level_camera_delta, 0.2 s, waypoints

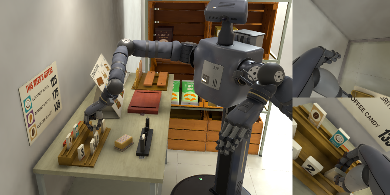R -242 689 1180, 0 100 0, -100 0 -7, 10, tips 15 34 124, 24 60 125, 6 59 125, -10 40 66, -21 39 60. L 262 485 748, 0 100 0, 83 0 55, 96, tips 15 12 123, 21 -106 124, 4 -106 125, -13 -107 122, -28 -104 102. Camera 752, 0 41 91, 100 0 0

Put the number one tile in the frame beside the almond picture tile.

R500500500500500500490t501512496i499495498m500494497r500500497l500500497 L500500500500500500500
